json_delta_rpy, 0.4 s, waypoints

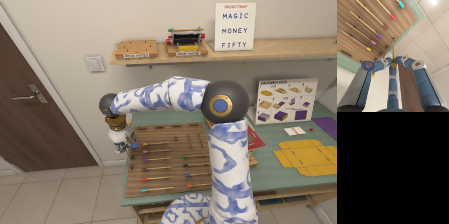R 387 329 1021, 7 6 -100, -27 96 4, 9, tips 0 -10 146, 12 7 146, -12 6 146. Base. Head -2 43. Camera 23 149 1563, 73 -2 -68, -3 -100 0

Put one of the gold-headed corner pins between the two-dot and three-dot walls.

{"arm": {"position": {"x": 32.0, "y": -135.6, "z": 56.0}, "rotation": {"roll": -0.1, "pitch": 0.3, "yaw": -1.0}, "grip": 0.00, "thumb": {"thumb_x": 0.0, "thumb_y": 10.6, "thumb_z": -5.6}, "index": {"index_x": -14.0, "index_y": -7.7, "index_z": -8.2}, "middle": {"middle_x": 13.9, "middle_y": -7.6, "middle_z": -8.2}}, "base": {"forward": 0.0, "left": 0.1, "turn_left": 0.0}, "head": {"pan": -0.1, "tilt": 0.0}}
